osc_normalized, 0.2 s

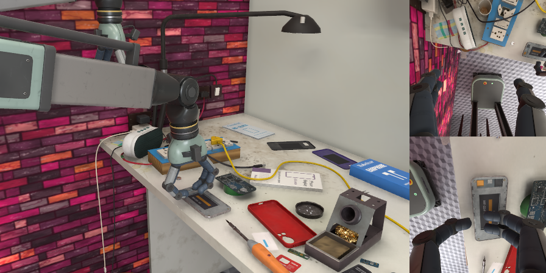R 653 -112 27, 12 -2 -99, 98 -15 12, 19, tips 0 -19 129, 12 17 130, -12 17 130. L 635 173 239, 0 0 -100, 0 -100 0, 126, tips 0 75 145, 12 -74 147, -12 -74 147. Camera 148 -692 440, 64 69 -34, 73 -68 1

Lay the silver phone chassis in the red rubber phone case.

[-0.003, -0.004, -0.072, 0.000, 0.000, 0.000, 0.70, 0.000, 0.000, 0.000, 0.000, 0.000, 0.000, 0.000, 0.000, 0.000, 0.000, 0.000, 0.000, 0.000, 0.000, 0.000, -1.00, 0.000, 0.000, 0.000, 0.000, 0.000, 0.000, 0.000, 0.000, 0.000]
